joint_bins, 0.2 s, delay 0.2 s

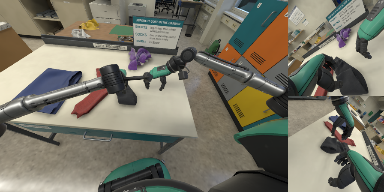R joints 62 70 -55 114 93 -60 -27, 478 -202 850, -1 0 -100, 46 89 -1, 54, tips 15 12 125, 21 81 125, 4 81 125, -13 82 122, -27 83 110. L joints 80 24 -80 115 27 -90 78, 500 -44 875, 17 -3 -98, -98 11 -17, 44, tips 15 -17 125, 21 -76 125, 4 -76 125, -12 -76 122, -28 -79 109. Torso joints 188. Base. Head -17 41. Camera 163 -25 1226, 58 -22 -79, -29 -96 6

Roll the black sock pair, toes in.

128 128 128 128 128 128 128 142 128 128 128 128 128 128 128 128 128 128 128 128 128 128 128 124 134 118 143 106 130 132 117 128 128 128 128 128 128 128 128 128 128 128 128 128 128 128 128 128 128 128 128 128
